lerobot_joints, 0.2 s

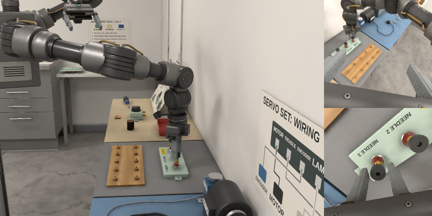R joints 80 45 -97 66 -74 -1 152, 573 -456 876, 0 0 -100, 66 75 0, 34. L joints 113 11 -61 134 -64 -6 -32, 320 -107 1310, 16 -80 -58, -98 -20 0, 110. Torso joints 795. Camera 112 -1526 1389, 34 90 -28, 94 -35 1
{"right_j1.pos": 80.0, "right_j2.pos": 45.1, "right_j3.pos": -97.2, "right_j4.pos": 65.5, "right_j5.pos": -74.2, "right_j6.pos": -0.7, "right_j7.pos": 151.8, "right_grip.pos": 31, "left_j1.pos": 112.6, "left_j2.pos": 11.2, "left_j3.pos": -61.2, "left_j4.pos": 134.2, "left_j5.pos": -63.9, "left_j6.pos": -6.1, "left_j7.pos": -31.9, "left_grip.pos": 100, "t1.pos": 794.5}

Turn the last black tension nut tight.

{"right_j1.pos": 80.1, "right_j2.pos": 45.1, "right_j3.pos": -97.5, "right_j4.pos": 65.4, "right_j5.pos": -74.0, "right_j6.pos": -0.5, "right_j7.pos": 149.7, "right_grip.pos": 31, "left_j1.pos": 112.6, "left_j2.pos": 11.2, "left_j3.pos": -61.2, "left_j4.pos": 134.2, "left_j5.pos": -63.9, "left_j6.pos": -6.1, "left_j7.pos": -31.9, "left_grip.pos": 100, "t1.pos": 794.5}
